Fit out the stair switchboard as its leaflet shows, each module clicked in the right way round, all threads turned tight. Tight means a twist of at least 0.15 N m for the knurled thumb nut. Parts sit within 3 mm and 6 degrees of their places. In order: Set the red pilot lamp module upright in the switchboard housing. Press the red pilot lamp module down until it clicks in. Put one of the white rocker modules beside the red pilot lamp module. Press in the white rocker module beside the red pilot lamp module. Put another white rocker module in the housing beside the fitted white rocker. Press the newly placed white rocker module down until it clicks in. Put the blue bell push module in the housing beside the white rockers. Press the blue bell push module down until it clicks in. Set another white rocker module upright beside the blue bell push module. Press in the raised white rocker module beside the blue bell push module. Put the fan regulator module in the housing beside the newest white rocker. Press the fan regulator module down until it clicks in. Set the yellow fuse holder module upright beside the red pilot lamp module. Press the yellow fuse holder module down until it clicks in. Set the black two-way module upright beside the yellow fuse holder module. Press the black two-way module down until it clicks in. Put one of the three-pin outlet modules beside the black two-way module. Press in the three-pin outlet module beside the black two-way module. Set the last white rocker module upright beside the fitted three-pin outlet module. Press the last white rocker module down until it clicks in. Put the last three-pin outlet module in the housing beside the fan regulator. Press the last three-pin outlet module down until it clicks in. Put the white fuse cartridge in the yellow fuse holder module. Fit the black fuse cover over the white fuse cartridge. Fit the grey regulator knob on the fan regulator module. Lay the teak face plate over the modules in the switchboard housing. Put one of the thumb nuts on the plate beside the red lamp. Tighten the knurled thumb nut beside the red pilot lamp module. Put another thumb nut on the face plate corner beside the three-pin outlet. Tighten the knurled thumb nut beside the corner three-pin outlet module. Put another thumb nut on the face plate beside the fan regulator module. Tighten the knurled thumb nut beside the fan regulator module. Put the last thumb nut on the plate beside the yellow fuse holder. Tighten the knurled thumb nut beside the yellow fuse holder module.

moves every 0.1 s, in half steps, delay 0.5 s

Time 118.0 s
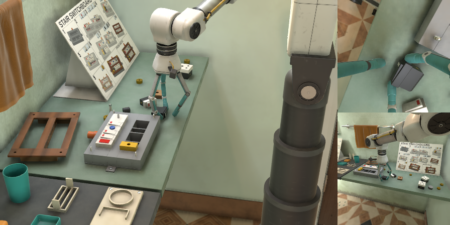C530 R498692589500600500404500529037t500481696i527510699m474509699e568591640

Rm503500500
R501480498m503499499
R501448498i497499499m504498499
R501412498500502500500
R501390496i496498499m504498499
